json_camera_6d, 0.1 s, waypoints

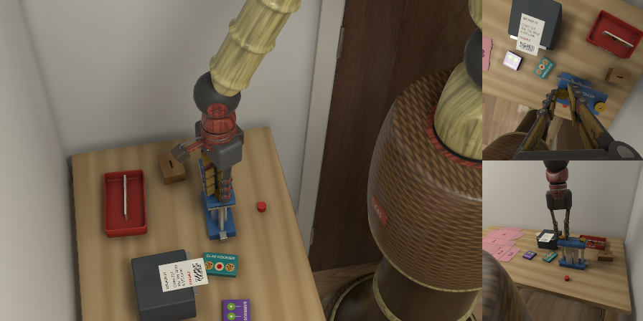R -43 59 1485, 0 63 78, -55 -65 52, 23. Camera 1359, 0 -62 -78
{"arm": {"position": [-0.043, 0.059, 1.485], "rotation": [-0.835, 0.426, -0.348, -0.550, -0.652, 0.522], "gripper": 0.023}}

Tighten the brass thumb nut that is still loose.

{"arm": {"position": [-0.042, 0.059, 1.485], "rotation": [-0.844, 0.415, -0.338, -0.536, -0.659, 0.529], "gripper": 0.035}}
